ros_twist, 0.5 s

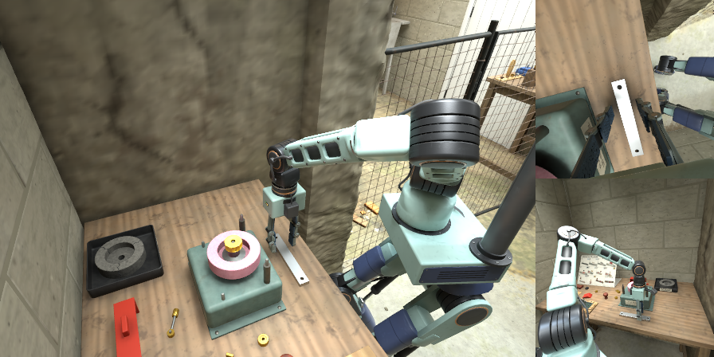R 406 5 857, 0 1 -100, -92 -38 0, 50. Base. Camera 474 648 1527, -3 -82 -58, -100 4 0

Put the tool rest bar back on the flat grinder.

twist: {linear: {x: 0.000, y: 0.001, z: -0.026}, angular: {x: 0.00, y: -0.01, z: 0.00}}
gripper: {position: 0.050}
cmd_vel: {linear: {x: 0.000, y: 0.000}, angular: {z: 0.000}}
